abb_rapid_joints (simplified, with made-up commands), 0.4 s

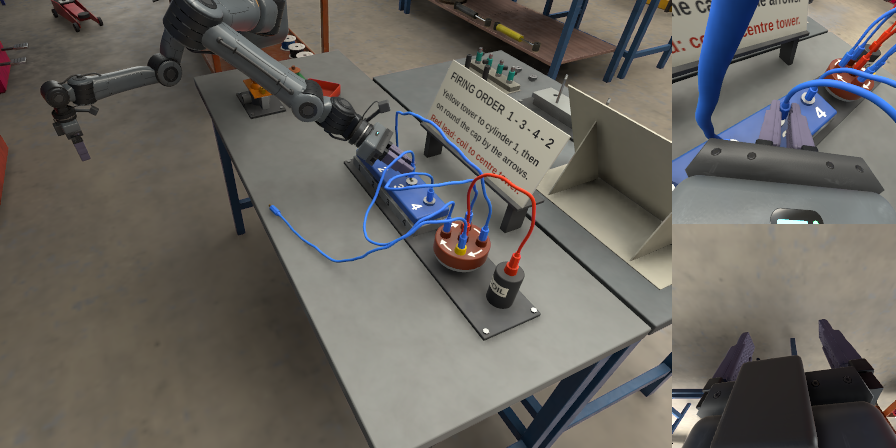R joints 26 -3 -6 73 2 -100 5, 576 -189 672, 0 0 -100, 0 -100 0, 94. L joints 112 32 112 121 -7 -22 78, -35 775 913, -49 73 -49, 83 56 1, 14. Torso joints 299. Base. Camera 608 1390 1553, -42 -59 -69, -82 58 0
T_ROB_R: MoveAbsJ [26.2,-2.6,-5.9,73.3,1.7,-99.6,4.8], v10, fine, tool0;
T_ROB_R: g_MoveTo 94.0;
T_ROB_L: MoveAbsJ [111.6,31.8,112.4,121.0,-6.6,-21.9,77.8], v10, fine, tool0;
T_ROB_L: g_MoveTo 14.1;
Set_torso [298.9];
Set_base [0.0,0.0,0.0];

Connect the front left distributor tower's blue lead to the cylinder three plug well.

T_ROB_L: MoveAbsJ [110.0,33.4,114.6,120.5,-8.1,-23.2,79.3], v40, fine, tool0;
T_ROB_L: g_MoveTo 0.1;
